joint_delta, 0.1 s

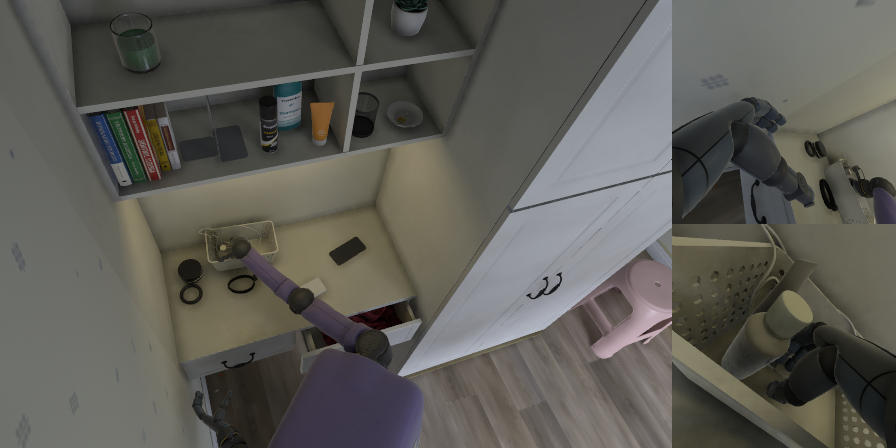R joints 81 13 2 32 -18 -72 38, 754 -450 26, -2 2 -100, 66 -75 -3, 26, tips 17 20 106, 26 61 107, 7 61 107. L joints 19 1 -19 144 10 -73 99, 488 70 165, 43 -90 -6, -85 -43 30, 83, tips 17 11 104, 26 -92 107, 7 -92 107. Torso joints 215. Camera 118 291 1688, 18 -53 -83, -89 -44 9

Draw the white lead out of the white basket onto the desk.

R500500500500500500500489t501511496i500490497m500494498
